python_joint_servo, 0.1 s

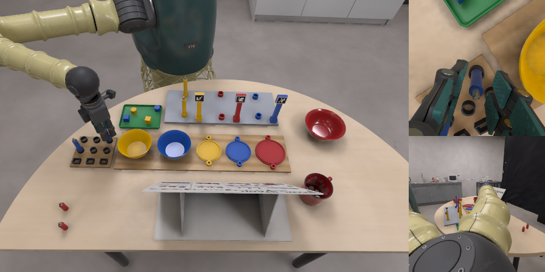R joints 145 84 42 129 -82 -92 -65, 512 -434 74, 0 0 -100, 95 32 0, 34. Torso joints 415. Camera 1148 -331 827, -53 24 -81, 36 93 4
arm.servo_j([2.524, 1.462, 0.740, 2.257, -1.425, -1.610, -1.136])
arm.gripper.move(0.034)
torso.move(0.415)

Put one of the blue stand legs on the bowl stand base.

arm.servo_j([2.525, 1.462, 0.741, 2.258, -1.424, -1.612, -1.143])
arm.gripper.move(0.000)
